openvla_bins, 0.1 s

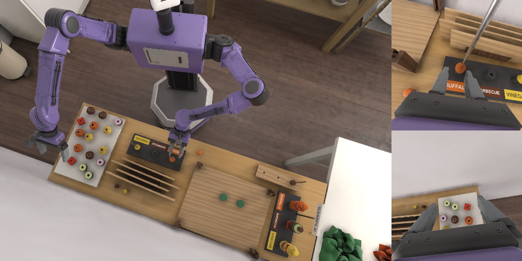R -594 100 1058, -19 75 64, -95 -31 8, 94. L -100 113 1245, -22 82 53, -95 -31 8, 39. Base. Camera 1303, 0 -23 -97

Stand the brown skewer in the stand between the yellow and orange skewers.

128 128 128 128 128 128 255 144 129 127 128 126 119 105 128 128 128
